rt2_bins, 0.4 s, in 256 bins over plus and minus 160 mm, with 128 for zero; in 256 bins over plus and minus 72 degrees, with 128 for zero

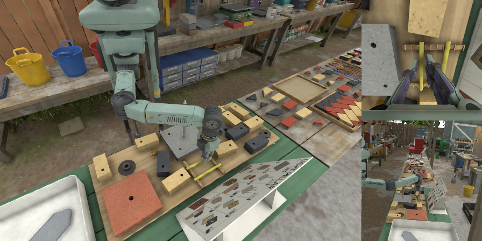R 730 354 55, 0 0 -100, 90 43 0, 19. Base. Camera 1146 185 715, -70 9 -70, 12 99 1

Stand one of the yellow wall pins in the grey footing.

0 128 128 113 128 128 128 255 128 128 128
